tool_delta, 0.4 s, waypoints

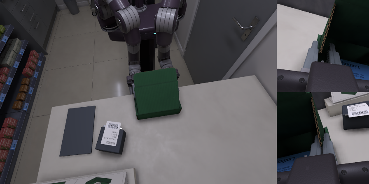R -65 644 342, 7 12 -99, -100 6 -6, 6. L 139 646 368, 17 12 -98, -98 -6 -18, 22. Base. Camera 1605, -8 87 50, 100 9 0

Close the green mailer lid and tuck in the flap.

R500500500500500500494 L506493460500500500509 B500500500
